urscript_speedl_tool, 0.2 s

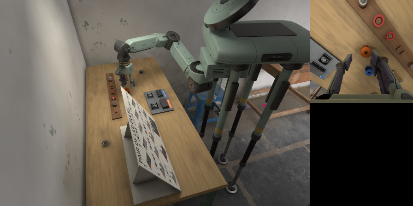R -191 700 997, 1 100 0, -87 1 49, 51. Base. Camera 1657, -2 65 76, 100 3 0

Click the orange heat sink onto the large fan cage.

speedl(in_tool([0.012, 0.050, 0.027, 0.00, 0.00, 0.00]), a=5)
rq_move(147)
set_base([0.000, 0.000, 0.00])
